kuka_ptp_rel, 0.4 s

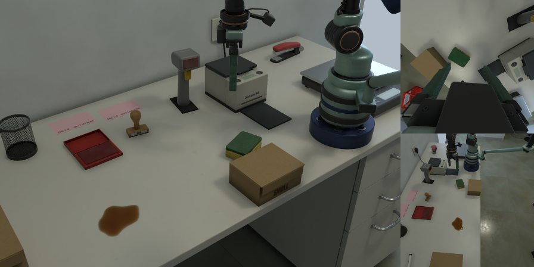R joints -18 -5 122 63 13, 305 101 204, 0 0 -100, 9 -100 0, 80. Camera 221 1130 721, 14 -82 -55, -99 -15 -1

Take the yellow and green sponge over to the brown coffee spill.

PTP_REL {A1 -4.97, A2 4.05, A3 8.03, A4 -11.80, A5 -25.07}
